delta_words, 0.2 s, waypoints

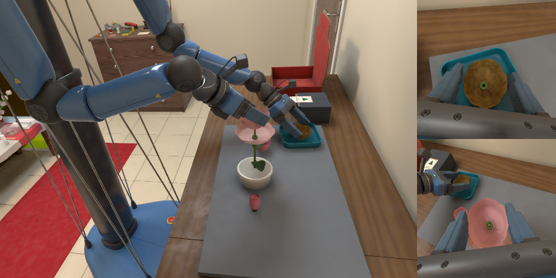R 86 359 607, 70 65 29, 38 0 -93, 59. L 268 541 796, 64 63 -43, -55 0 -83, 72. Base. Camera 599, -5 57 82, 100 9 0

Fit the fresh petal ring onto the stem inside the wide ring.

R down 13 tipaway 0 close 3 L right 0 open 12 B500500500
